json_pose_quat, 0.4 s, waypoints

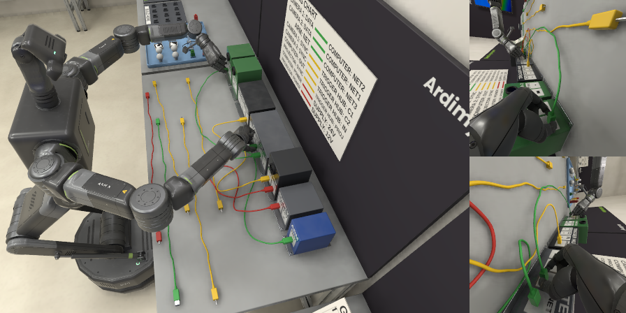R 672 -118 931, 68 6 -73, -12 99 -3, 5, tips 18 33 124, 16 61 126, 7 45 62, -10 43 56, -22 42 51. L 674 389 930, 70 -5 -71, 11 99 4, 5, tips 18 -33 124, 15 -62 126, 7 -45 63, -11 -43 56, -22 -42 51. Base. Camera 431 -819 1777, 15 61 -78, 97 -23 0
{"right": {"position": [0.672, -0.118, 0.931], "rotation": [0.369, -0.063, 0.927, 0.006], "gripper": 0.005, "thumb": [0.018, 0.033, 0.124], "index": [0.016, 0.061, 0.126], "middle": [0.007, 0.045, 0.062], "ring": [-0.010, 0.043, 0.056], "little": [-0.022, 0.042, 0.051]}, "left": {"position": [0.674, 0.389, 0.930], "rotation": [0.379, 0.058, 0.923, -0.004], "gripper": 0.005, "thumb": [0.018, -0.033, 0.124], "index": [0.015, -0.062, 0.126], "middle": [0.007, -0.045, 0.063], "ring": [-0.011, -0.043, 0.056], "little": [-0.022, -0.042, 0.051]}, "base": [0.000, 0.000, 0.000]}

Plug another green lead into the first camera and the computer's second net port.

{"right": {"position": [0.651, -0.126, 0.950], "rotation": [0.372, -0.035, 0.928, -0.007], "gripper": 0.010, "thumb": [0.018, 0.030, 0.124], "index": [0.014, 0.065, 0.126], "middle": [0.006, 0.045, 0.063], "ring": [-0.011, 0.042, 0.057], "little": [-0.022, 0.042, 0.052]}, "left": {"position": [0.653, 0.387, 0.949], "rotation": [0.378, 0.035, 0.925, 0.006], "gripper": 0.009, "thumb": [0.019, -0.031, 0.123], "index": [0.015, -0.065, 0.126]}}
